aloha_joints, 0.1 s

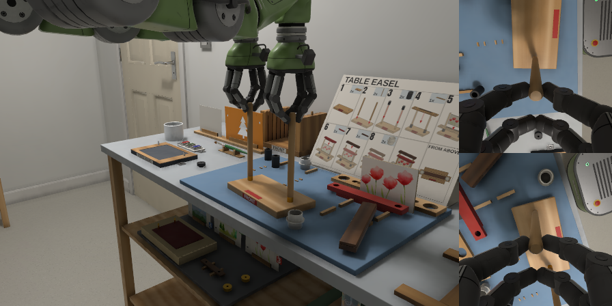R joints -19 -1 72 34 50 -135 -89, 526 -40 223, -1 0 -100, -93 36 0, 9, tips 18 -12 146, 18 13 147, -18 7 144, -18 -5 144. L joints -10 -2 73 35 51 -135 53, 542 120 223, -1 0 -100, -99 13 1, 8, tips 19 12 146, 18 -12 146, -18 -5 143, -18 6 143. Torso joints 787. Base. Camera -61 -593 381, 58 76 -29, 79 -61 -2
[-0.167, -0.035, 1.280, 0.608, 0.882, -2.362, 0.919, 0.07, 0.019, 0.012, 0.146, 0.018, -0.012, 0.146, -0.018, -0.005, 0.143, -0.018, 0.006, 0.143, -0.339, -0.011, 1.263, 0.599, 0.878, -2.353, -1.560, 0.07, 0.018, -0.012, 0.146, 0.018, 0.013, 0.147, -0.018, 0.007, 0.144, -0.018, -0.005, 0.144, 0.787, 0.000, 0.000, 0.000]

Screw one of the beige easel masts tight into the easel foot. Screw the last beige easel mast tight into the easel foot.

[-0.173, 0.017, 1.187, 0.671, 0.904, -2.394, 0.458, 0.00, 0.019, -0.001, 0.140, 0.018, 0.005, 0.138, -0.018, 0.005, 0.138, -0.018, -0.003, 0.139, -0.327, -0.001, 1.314, 0.500, 0.828, -2.282, -1.132, 0.00, 0.018, -0.002, 0.142, 0.018, -0.002, 0.141, -0.018, 0.002, 0.142, -0.018, 0.001, 0.141, 0.787, 0.000, 0.000, 0.000]
